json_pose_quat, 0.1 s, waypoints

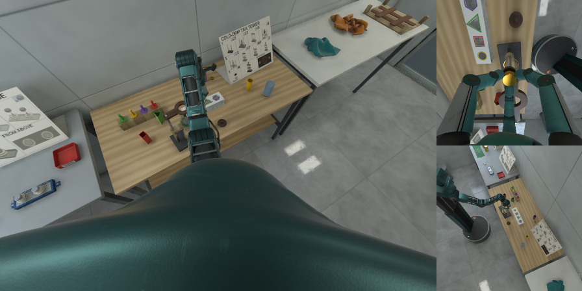R 623 131 294, 0 0 -100, -100 -3 0, 24, tips 0 -20 153, 18 10 153, -18 10 154. Base. Camera 91 3 883, 43 2 -90, 6 -100 0
{"arm": {"position": [0.623, 0.131, 0.294], "rotation": [0.000, -0.719, 0.695, -0.002], "gripper": 0.024, "thumb": [0.000, -0.020, 0.153], "index": [0.018, 0.010, 0.153], "middle": [-0.018, 0.010, 0.154]}, "base": [0.000, 0.000, 0.000]}

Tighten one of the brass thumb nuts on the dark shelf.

{"arm": {"position": [0.622, 0.131, 0.292], "rotation": [0.000, -0.715, 0.699, 0.003], "gripper": 0.008, "thumb": [0.000, -0.013, 0.148], "index": [0.007, 0.004, 0.146], "middle": [-0.007, 0.004, 0.147]}}
